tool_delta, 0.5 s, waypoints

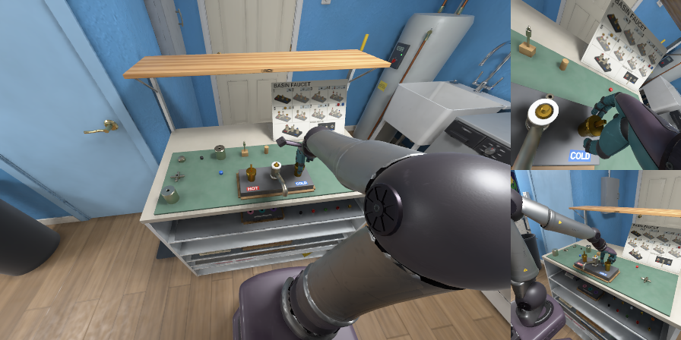R 180 485 494, 0 100 -1, 19 1 98, 46, tips 15 16 124, 24 77 125, 7 77 125, -10 40 66, -22 39 60. Base. Head -7 46. Camera 580, 0 72 70, 100 0 0

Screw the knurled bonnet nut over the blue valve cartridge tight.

R499501500499500411500t500500500i500500500m500500500r500500500l500500500 B500500500
